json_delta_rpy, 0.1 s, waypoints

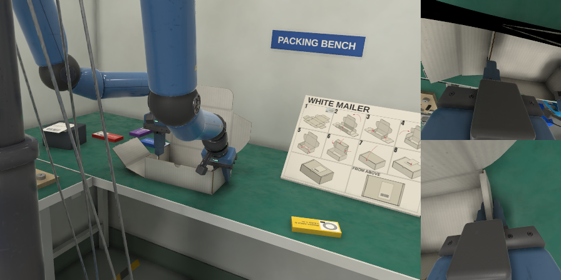R 541 -91 26, 53 8 -85, 18 -98 2, 14. L 481 126 72, 1 1 -100, 18 -98 0, 0. Base. Camera -427 -645 502, 80 51 -31, 55 -83 6

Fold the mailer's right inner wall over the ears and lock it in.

{"right": {"position": {"x": 1.6, "y": -0.2, "z": -13.2}, "rotation": {"roll": -2.4, "pitch": -0.6, "yaw": 0.3}, "grip": 0.13}, "left": {"position": {"x": -1.2, "y": 1.3, "z": -10.7}, "rotation": {"roll": -0.1, "pitch": 1.1, "yaw": 0.1}, "grip": 0.01}, "base": {"forward": -0.1, "left": 0.1, "turn_left": 0.0}}
